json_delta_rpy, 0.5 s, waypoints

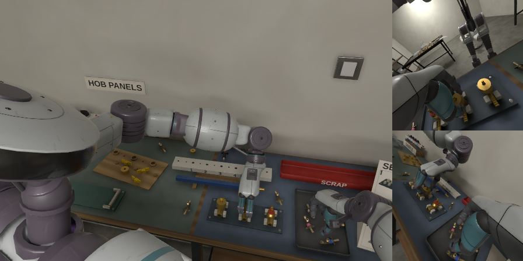R 689 -323 98, 3 12 -99, 70 70 11, 28, tips 21 24 153, 22 91 155, 9 54 93. L 652 -83 58, 1 -1 -100, 92 40 0, 26, tips 23 -35 153, 34 -80 154, 8 -82 154. Base. Camera -62 -386 954, 66 47 -59, 56 -83 -3

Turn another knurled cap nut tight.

{"right": {"position": {"x": 0.1, "y": -0.2, "z": 0.2}, "thumb": {"thumb_x": 0.1, "thumb_y": 0.8, "thumb_z": -0.5}, "index": {"index_x": -0.2, "index_y": -0.7, "index_z": -0.1}, "middle": {"middle_x": 0.0, "middle_y": 0.2, "middle_z": 0.1}}, "left": {"position": {"x": 0.7, "y": -1.8, "z": -0.1}, "rotation": {"roll": 1.0, "pitch": 0.0, "yaw": -30.0}, "grip": 0.09, "thumb": {"thumb_x": 0.6, "thumb_y": -20.9, "thumb_z": -5.9}, "index": {"index_x": -1.7, "index_y": 10.6, "index_z": -3.2}, "middle": {"middle_x": -0.3, "middle_y": 9.8, "middle_z": -3.6}}, "base": {"forward": 0.1, "left": 0.0, "turn_left": 0.0}}
